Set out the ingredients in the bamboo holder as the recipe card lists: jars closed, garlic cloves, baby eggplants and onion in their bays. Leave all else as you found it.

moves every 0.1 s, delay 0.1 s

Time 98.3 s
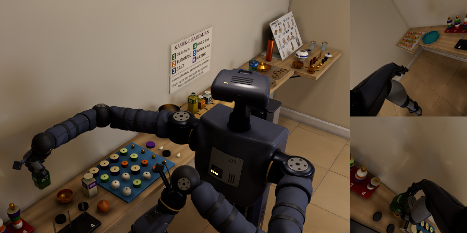C533 R378737519511599514420500561044t515517624i523576625m507576625r490543556l478542551e431703568 L486709415500600500586500551096t515512623i521394624m504394625r487393622l472396602e569704401

B482500500
B479500500
B475500500
B471500500
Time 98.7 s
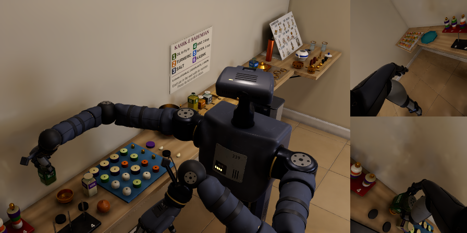C533 R383737525510599513420500561044t515517624i523576625m507576625r490543556l478542551e436703574 L491708421500600500586500551096t515512623i521394624m504394625r487393622l472396602e574704407

B467500501
B464500501
B460500500
B457500500
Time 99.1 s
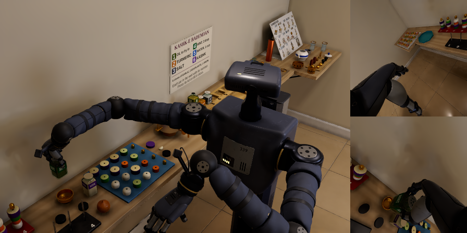C533 R391737536510599514420500560044t515517624i523576625m507576625r490543556l478542551e444703585 L500708433500600500586500551096t515512623i521394624m504394625r487393622l472396602e583704419

B454500500
B451500500
B448500500
B445500501
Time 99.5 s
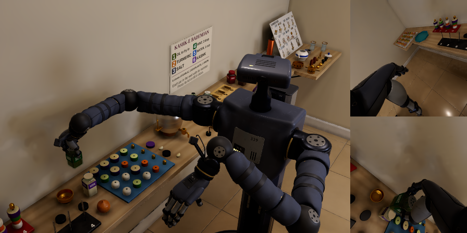C533 R404737553511599514420500560044t515517624i523576625m507576625r490543556l478542551e457703601 L512708449500600500586500551096t515512623i521394624m504394625r487393622l472396602e595704435

B442500501
B440500501
B438500500
B436500500
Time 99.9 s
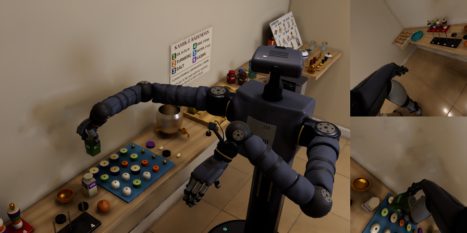C533 R419737573510599514420500560044t515517624i523576625m507576625r490543556l478542551e472703621 L528708469500600500586500552096t515512623i521394624m504394625r487393622l472396602e611704455

B434500500
B432500501
B430500501
B429500500
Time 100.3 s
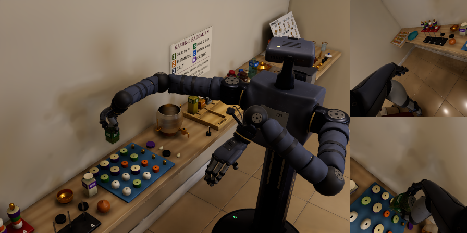C533 R437737596510599514420500560044t515517624i523576625m507576625r490543556l478542551e490703644 L546708492500600500586500552096t515512623i521394624m504394625r487393622l472396602e629704478

B428500500
B428500501
B427500501
B426500500
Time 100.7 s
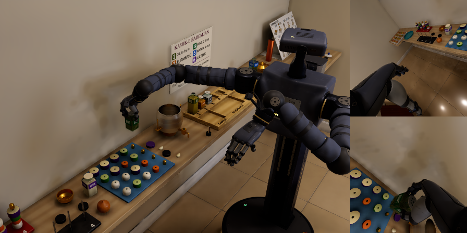C533 R456737621510599513420500560044t515517624i523576625m507576625r490543556l478542551e509703670 L565708518500600500586500552096t515512623i521394624m504394625r487393622l472396602e648704504

B425500500
B426500501
B426500501
B426500500
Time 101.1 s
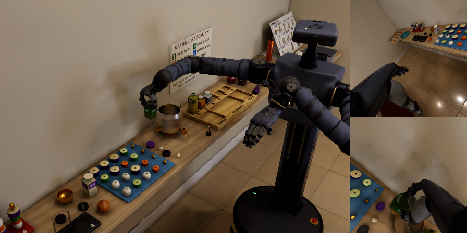C533 R476737647510599513420500560044t515517624i523576625m507576625r490543556l478542551e529703696 L585708544500600500585500552096t515512623i521394624m504394625r487393622l472396602e668704530

B427500500
B428500501
B428500501
B429500500
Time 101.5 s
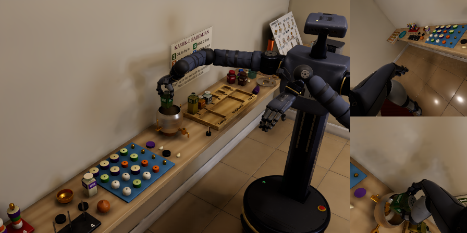C533 R496737673510599513420500560044t515517624i523576625m507576625r490543556l478542551e549703722 L605708570500600500585500552096t515512623i521394624m504394625r487393622l472396602e688704556

B431500500
B433500501
B435500501
B437500500
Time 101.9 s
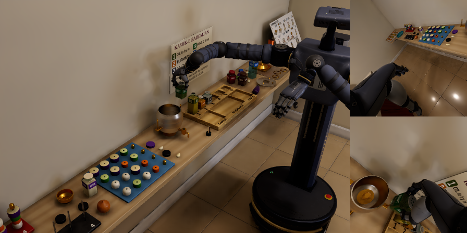C533 R515737698510599513420500560044t515517624i523576625m507576625r490543556l478542551e567703746 L624708595500600500585500552096t515512623i521394624m504394625r487393622l472396602e707704581

B439500500
B441500500
B444500501
B447500501
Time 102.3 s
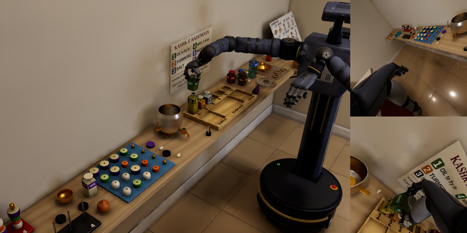C533 R531737720510599513420500560044t515517624i523576625m507576625r490543556l478542551e584703768 L640708617500600500585500552096t515512623i521394624m504394625r487393622l472396602e724704603

B449500500
B452500500
B455500500
Rt501532491i499484496r500501500 B459500500
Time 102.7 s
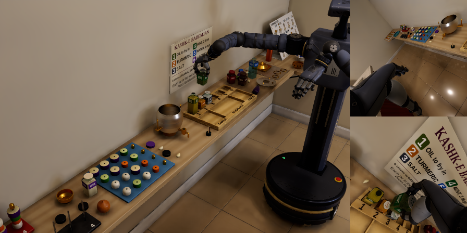C533 R545737738510599514420500560044t515517624i523576625m507576625r490543556l478542551e597703786 L654708635500600500585500552096t515512623i521394624m504394625r487393622l472396602e737704621

B462500500
B466500501
B469500501
B473500500
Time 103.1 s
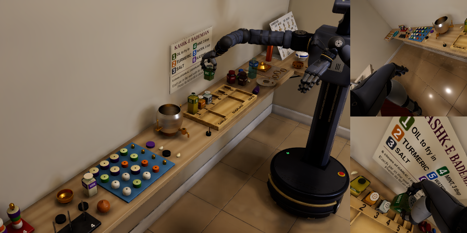C533 R555737751510599513420500560044t514517624i524576625m507576625r490543556l478542551e608703800 L665708649500600500585500552096t515512623i521394624m504394625r487393622l472396602e748704635

B476500500
B480500500
B484500500
B489500500
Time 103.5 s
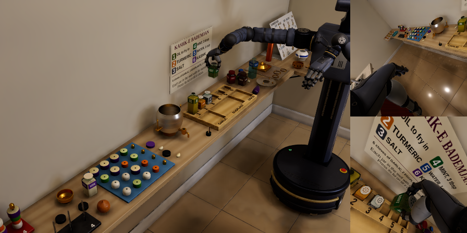C533 R562737760510599513420500560044t514517624i524576625m507576625r490543556l478542551e614703809 L671708657500600500585500552096t515512623i521394624m504394625r487393622l472396602e754704644

B493500500
B496500500
hold
hold
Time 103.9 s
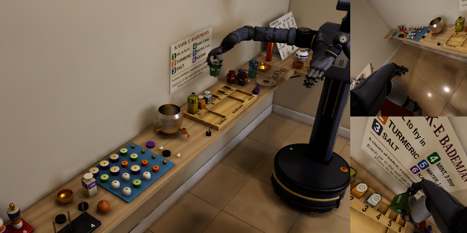C533 R564737763510599514420500559044t514517624i524576625m507576625r490543556l478542551e616703811 L673708660500600500585500553096t515512623i521394624m504394625r487393622l472396602e757704647

R500501500t503532491i499484497
R501512502
R502524504
R502535505
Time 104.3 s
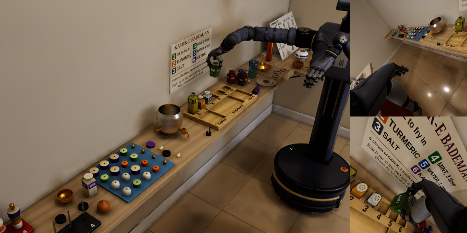C533 R564739763510599514420500560044t514517624i524576625m507576625r490543556l478542550e616703812 L673708660500600500585500553096t515512623i521394624m504394625r487393622l472396602e757704647

R502542506
R503545506500501500500
R503545506
R502540505
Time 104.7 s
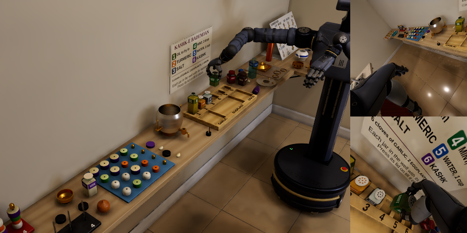C533 R565757765511598514420500560044t514517624i524576625m507576625r490543556l478542550e618707815 L673708660500600500585500552096t515512623i521394624m504394625r487393622l472396602e757704647

R502533505t504532491
R502522504
R501512502
R501506501
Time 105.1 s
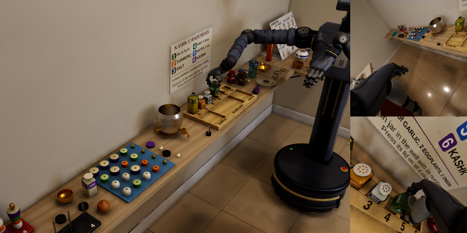C533 R566772767511598514420500560044t515517624i524576625m507576625r490543556l478542550e618710816 L673708660500600500585500552096t515512623i521394624m504394625r487393622l472396602e757704647

R501504500
hold
R500501500
hold
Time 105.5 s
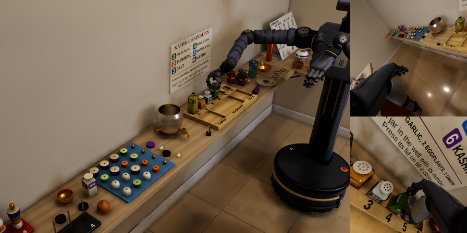C533 R566774768510599514420500560044t516517624i524576625m507576625r490543556l478542550e618711816 L673708660500600500585500552096t515512623i521394624m504394625r487393622l472396602e757704647

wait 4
R501499500
hold
hold
hold
R500501500501500500500
R499503501502500500500
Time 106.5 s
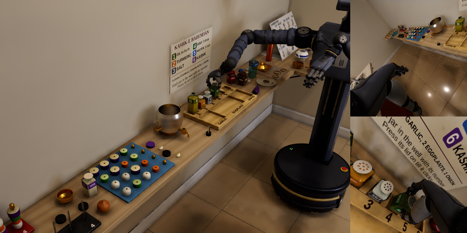C533 R566774768510599514420500560044t516517624i524576625m507576625r490543556l478542550e618711816 L673708660500600500585500552096t515512623i521394624m504394625r487393622l472396602e757704647

R499505501
R500505501
R500505501
R500504500
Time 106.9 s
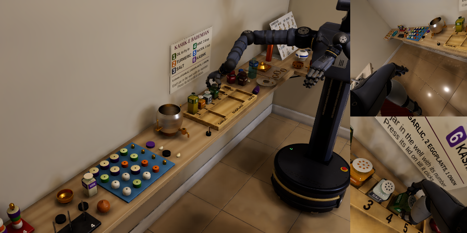C533 R565777768511598515420499560044t516517624i524576625m507576625r490543556l478542550e618712816 L673708660500600500585500552096t515512623i521394624m504394625r487393622l472396602e757704647

R501505500
R501505500
R500505500
R500505500
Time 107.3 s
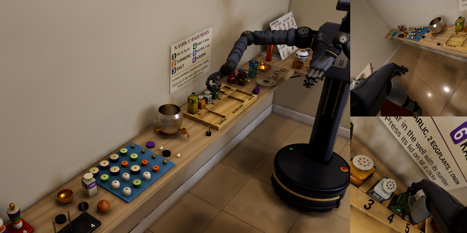C533 R566779768511598515420499560044t516517624i524576625m507576625r490543556l478542550e618713815 L673708660500600500585500552096t515512623i521394624m504394625r487393622l472396602e757704647

R500505500
R500503500
hold
hold
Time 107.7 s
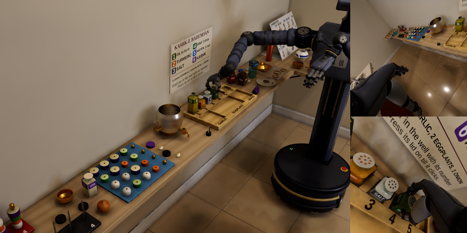C533 R565781768510598515420499560044t516517624i524576625m507576625r490543556l478542550e618713815 L673708660500600500585500552096t515512623i521394624m504394625r487393622l472396602e757704647

R501501500t502518497i499491499m499491498
Rt500502500i500499500m500499500
Rt500499500i500501500m500501500
Rt500498500i500502500m500502500
Rt500497500i500503500m500503500
Rt500493500i500507500m500506500r500499502l500499501
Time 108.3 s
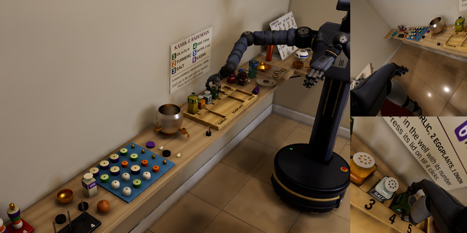C533 R566781768510598515420499560049t516514624i524578626m507578626r490543556l478542550e618713815 L673708660500600500585500552096t515512623i521394624m504394625r487393622l472396602e757704647

Rt500493500i500508500m500507500r500497503l500499503
Rt500496500i500504500r500498507l501498506
Rm500502500r500500505l500500504
Rr500500503l500500502
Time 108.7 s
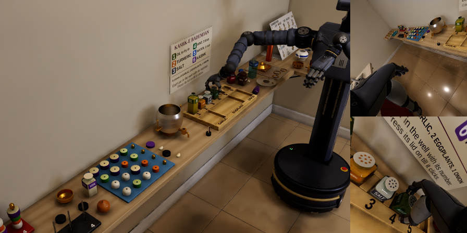C533 R566782768510598515420499560062t516508624i524585626m507585626r490541561l478540555e618713815 L673708660500600500585500552096t515512623i521394624m504394625r487393622l472396602e757704647

R500495500r500500502l500500502
R500486500t499501500r500500502
R500476500t499499500i499501500m500501500r500500502
R501467502500501500500r500500502l500500502
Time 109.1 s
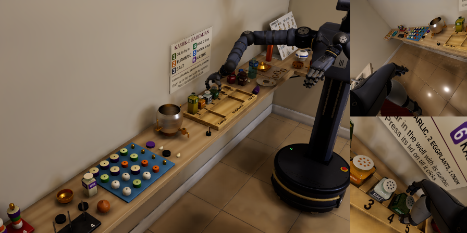C533 R566777768510598515420499560062t515508624i524585626m507585626r490541564l478540557e618713815 L673708660500600500585500552096t515512623i521394624m504394625r487393622l472396602e757704647

R506466506t500499500
R513474512500502500500r500499501l501500501
R521483520499504501500r500499501
R528487528499505501500l501499501
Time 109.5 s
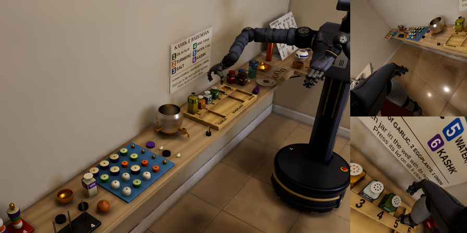C533 R569765772510598515422499562063t515507624i523586626m507586626r490541566l478540559e619708820 L673708660500600500585500552096t515512623i521394624m504394625r487393622l472396602e757704647

R533488533499506501500
R535488534498506501500
R536488534498506501500
R535489534498506500500
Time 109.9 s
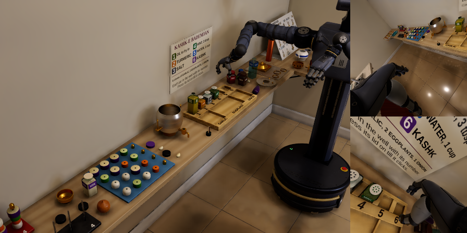C533 R584759786509599511427499569063t515507624i523586626m507586626r490540566l479539560e627702836 L673708660500600500585500552096t515512623i521394624m504394625r487393622l472396602e757704647

R535489534498506500500e529486533
R535488534499506501500e532487532
R534489532499506501500e533487529
R531490530499506500500e533484525
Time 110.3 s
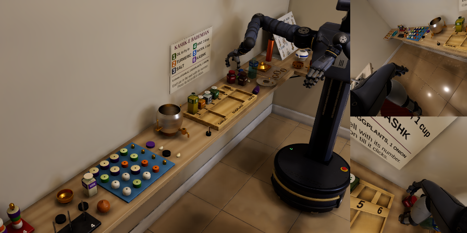C533 R599754801508599508434499575063t515507624i523586626m507586626r490540566l479539560e640696851 L673708660500600500585500552096t515512623i521394624m504394625r487393622l472396602e757704647

R526491525499505500500e531482521
R519493519499503500500e525479513
R512496512499502500500e517483507
R506499505500501500500e507492502
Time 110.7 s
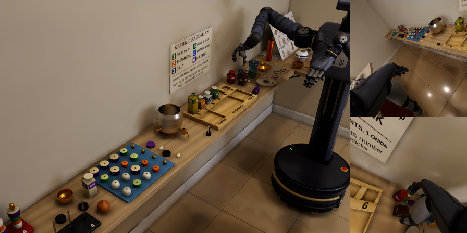C533 R609751812507600506439500579063t515507624i523586626m507586626r490540566l479539560e653688860 L674708660500600500585500552096t515512623i521394624m504394625r487393622l472396602e757704647

hold
hold
hold
hold
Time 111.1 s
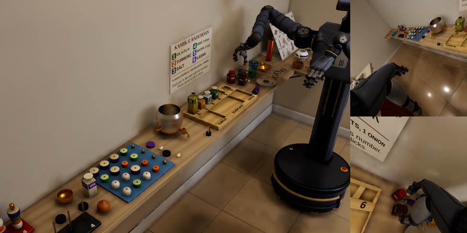C533 R610751812507600505439500579063t515507624i523586626m507586626r490540566l479539560e655686861 L673708660500600500585500552096t515512623i521394624m504394625r487393622l472396602e757704647

R500499500 B499500500
B493500500
B481500499
B467500499
B455500498
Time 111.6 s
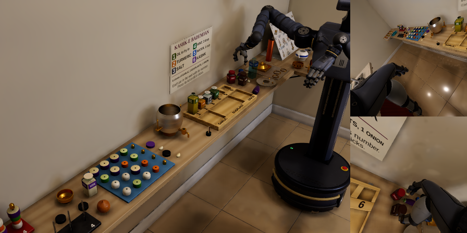C533 R612751814508600506439500579063t515507624i523586626m507586626r490540566l479539560e657686864 L675709662501600501585499552096t515512623i521394624m504394625r487393622l472396602e759704650

B446500498
B442500497
B442500497
B446500498
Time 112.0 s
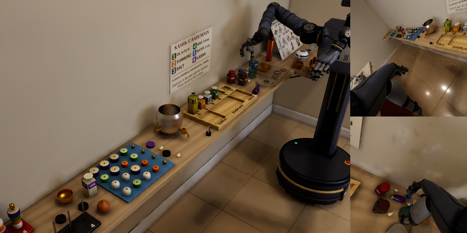C533 R626751834507600505440500580063t515507624i523586626m507586626r490540566l479539560e671686882 L689708682500600500585500552096t515512623i521394624m504394625r487393622l472396602e772704668

B453500498
B464500498
B478500499
hold
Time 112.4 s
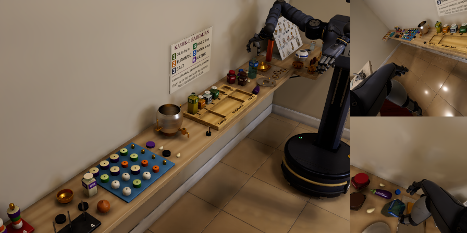C533 R639750852507600505440500580063t515507624i523586626m507586626r490540566l479539560e685686900 L701708700500600500586500551096t515512623i521394624m504394625r487393622l472396602e783704685

hold
hold
hold
hold
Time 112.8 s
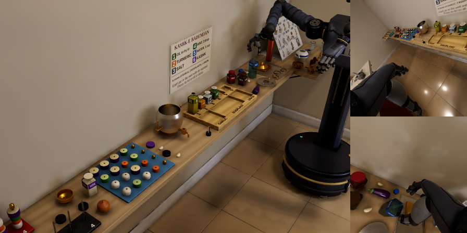C533 R640751853508600506440500580063t515507624i523586626m507586626r490540566l479539560e686686901 L701709700500600500586500551096t515512623i521394624m504394625r487393622l472396602e785704686

hold
hold
hold
hold
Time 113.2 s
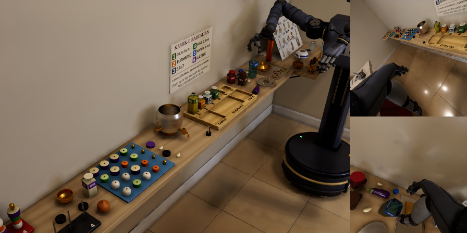C533 R640751853507600505440500580063t515507624i523586626m507586626r490540566l479539560e686686901 L702708700500600500586500551096t515512623i521394624m504394625r487393622l472396602e785704686

hold
R503503500
R504506498
R504505498
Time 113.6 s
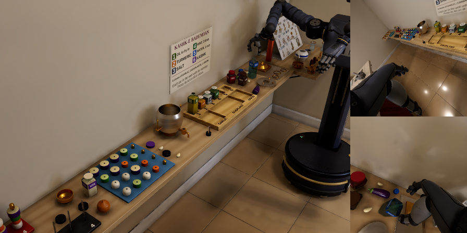C533 R641751853507600505440500580063t515507624i523586626m507586626r490540566l479539560e686686901 L702708700500600500586500551096t515512623i521394624m504394625r487393622l472396602e785704686

R502503499
R501502500
R501501500
hold
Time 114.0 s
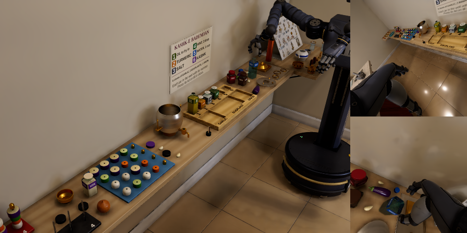C533 R641753853507600506440500580063t515507624i523586626m507586626r490540566l479539560e685686901 L702708700500600500586500551096t515512623i521394624m504394625r487393622l472396602e785704686

hold
R501510500499500501500
R501522500
R501529501
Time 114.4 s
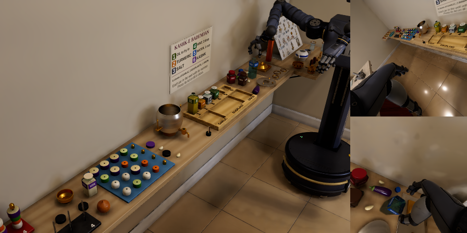C533 R642756853507600505440500580063t515507624i523586626m507586626r490540566l479539560e685685901 L702708700500600500586500551096t515512623i521394624m504394625r487393622l472396602e785704686

R500530501
R500524500
R501515500
R501507500
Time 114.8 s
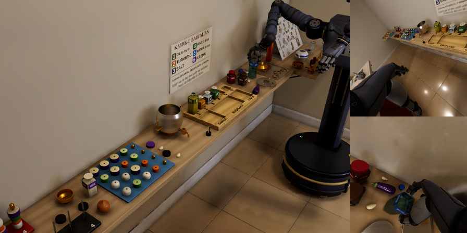C533 R642768853507600505440500580063t515507624i523586626m507586626r490540566l479539560e681686898 L702708700500600500586500551096t515512623i521394624m504394625r487393622l472396602e785704686

hold
hold
Rt500504500i500497500m500496500
Rt500505500i500496500m500495500
Ri500496500m500495500
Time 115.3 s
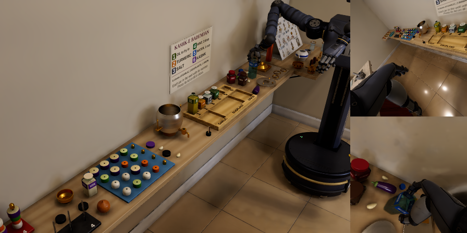C533 R642769853507600505440500580060t515509624i523584626m507584626r490540566l479539560e680686898 L702708700500600500586500551096t515512623i521394624m504394625r487393622l472396602e785704686

Rt500504500i500495500m500495500
Rt500504500i500495500m500494500
Rt500504500i500495500m500498500
Rt500504500i500495500m500500499
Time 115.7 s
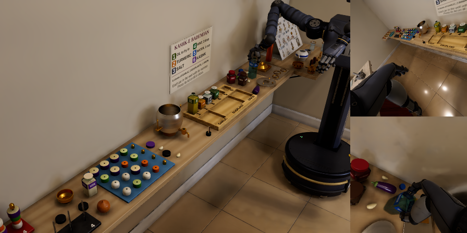C533 R642769853507600505440500580049t515514624i523579626m507578626r490540566l479539560e680686898 L702708700500600500586500551096t515512623i521394624m504394625r487393622l472396602e785704686

R500500499t500499500i500499500m500499500
Rt501511498i500494499m499493498r500500499l500500499
Rt502523496i499488498m499487497r500500497l500500497
Rt503532492i499484497m499484495l501500497
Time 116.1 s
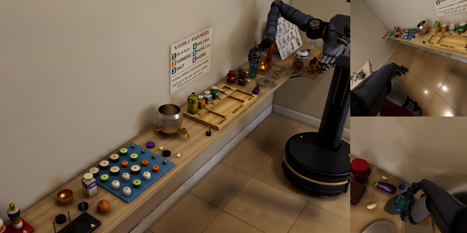C533 R642769853507600505440500580046t515516624i523577625m506577625r490540566l479539559e680686898 L702708700500600500586500551096t515512623i521394624m504394625r487393622l472396602e785704686

Rr500500497
Rt502531491i499483496m500483495r500500497l501501497
Rr500500497
Rr500500497l500500498
